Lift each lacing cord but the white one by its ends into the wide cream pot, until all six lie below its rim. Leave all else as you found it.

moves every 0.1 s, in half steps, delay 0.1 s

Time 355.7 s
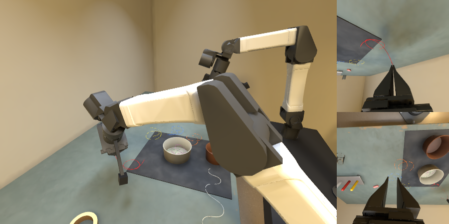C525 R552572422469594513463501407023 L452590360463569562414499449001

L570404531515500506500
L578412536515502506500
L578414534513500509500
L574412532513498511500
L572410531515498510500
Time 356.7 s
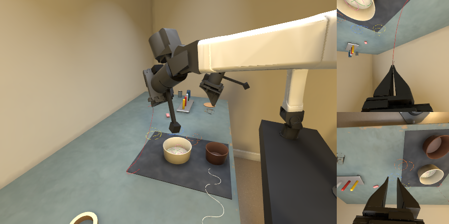C525 R552572422469594513463501407023 L485552374456550575414500449001

L569406527513498509500
L563396524513500509500
L550382517515500510500
L539380510517498510500
L524410501
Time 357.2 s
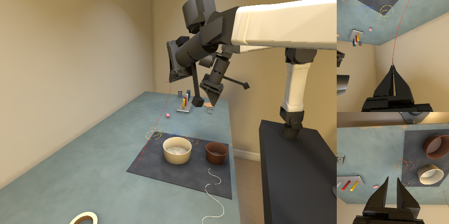C525 R552572422469594513463501407023 L501529381453539579414499449001

L514450497
hold
L506482495
hold
hold
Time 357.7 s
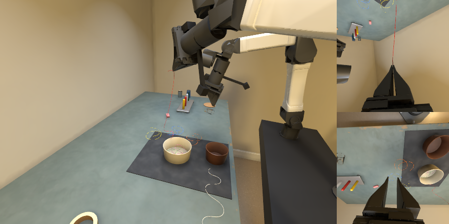C525 R552572422469594513463501407023 L502522381452536580414500448001

hold
L504448496506500503500
L503414494511500507500
L504394500515500508500
L507418505511500505500
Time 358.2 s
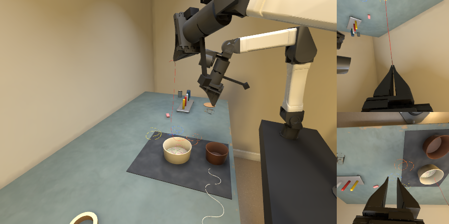C525 R552572422469594513463501407023 L503514380451532581414500448001

L516490514493502495500
L528564521476506486500
L530608521468506481500
L524612514468506481500
L513614505470502483500
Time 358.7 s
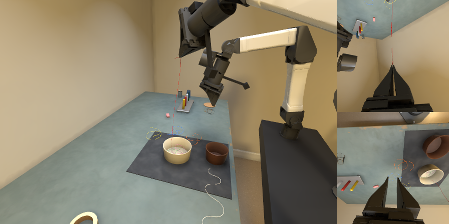C525 R552572422469594513463501407023 L508515383456540580412500452001

L506620501472500485500
L506626501472500485500
L505624506474500485500
L501624508474500485500
L499626508474500487500
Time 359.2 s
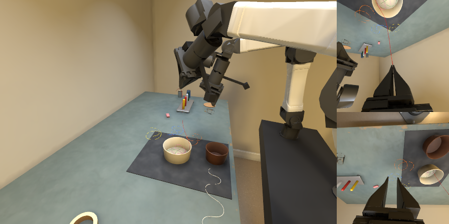C525 R552572422469594513463501407023 L509541383462561569412500452001

L501624508476500486500
L501624506476500486500
L498624504474500485500
L500626504474500485500
L504624502474500485500
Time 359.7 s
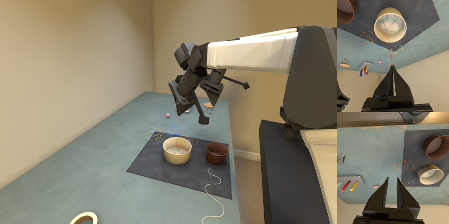C525 R552572422469594513463501407023 L509569385470577556412500453001

L498620498474498487500
L502618500474500487500
L498618500476498486500
L498618498476498484500
L500612500476500486500
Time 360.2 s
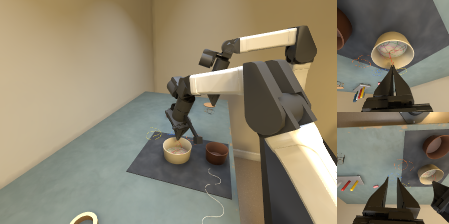C525 R552572422469594513463501407023 L509595385478589540412499453001

L500576498483500490500
L500538496491498495500
hold
hold
hold
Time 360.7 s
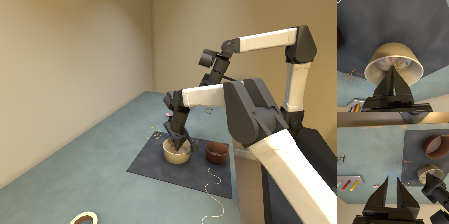C525 R552572422469594513463501407023 L509610385483594530412500453001

hold
hold
hold
hold
L500500500500500500500
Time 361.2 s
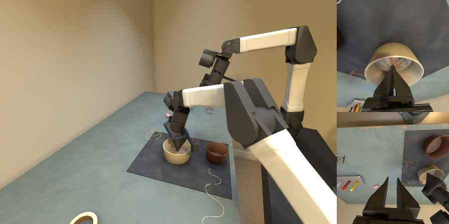C525 R552572422469594513463501407023 L509609385483594531412500453001

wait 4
L500500500500500500521
hold
hold
hold
L498484498
L496454496502498502500
